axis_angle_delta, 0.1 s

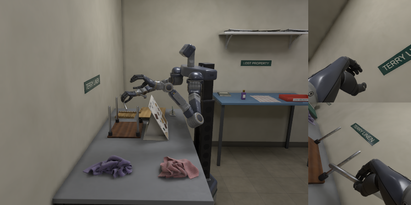R 579 -284 983, 71 8 -70, 58 50 65, 13, tips 16 29 124, 20 57 125, 4 56 125, -12 55 121, -27 53 109. L 579 318 1246, 92 -8 -38, -37 3 -93, 34, tips 15 -22 124, 21 -71 126, 4 -71 125, -12 -72 122, -27 -74 109. Base. Camera 821 1857 1508, -24 -94 -24, -97 24 0

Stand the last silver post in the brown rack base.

right position: -0.9 3.0 1.6; rotation: -0.55 -0.50 0.67 11.9; gripper: 0.0; thumb: -0.1 1.8 -0.6; index: 0.0 -1.0 -0.4; middle: 0.0 -0.4 -0.2; ring: -0.1 -0.1 0.0; little: 0.0 0.1 0.0
left position: 0.0 0.0 0.0; gripper: 3.4; thumb: 0.0 0.0 0.0; index: 0.0 0.0 0.0; middle: 0.0 0.0 0.0; ring: 0.0 0.0 0.0; little: 0.0 0.0 0.0
base: 0.0 0.0 0.0
